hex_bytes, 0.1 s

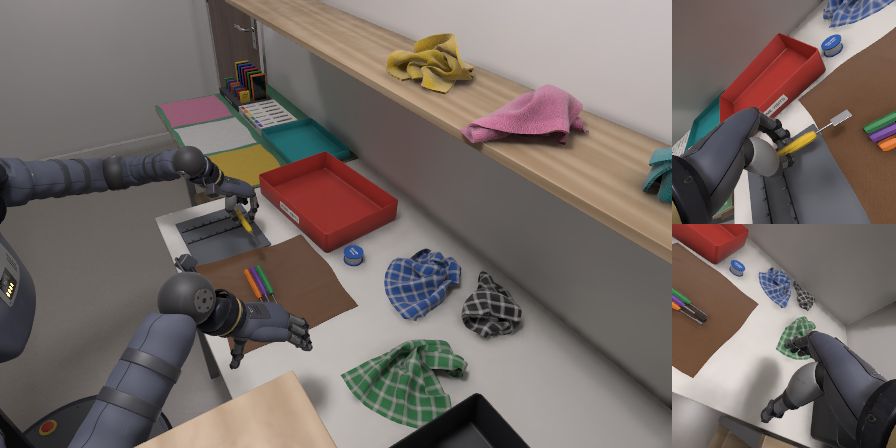R -108 636 456, 0 100 0, 87 0 49, 96, tips 15 -12 123, 21 106 124, 4 106 125, -13 107 122, -28 104 102. L -235 711 915, -1 100 0, -86 -1 -51, 9, tips 15 -33 124, 24 -57 125, 7 -57 125, -10 -42 56, -22 -42 51. Base. Camera 1588, 1 62 78, 100 -1 0

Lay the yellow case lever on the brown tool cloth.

8008008008008008000008008008008008008008008008008008008008008008008E682D803800800800FFF800800800800800800800800800800800800800800800800800800
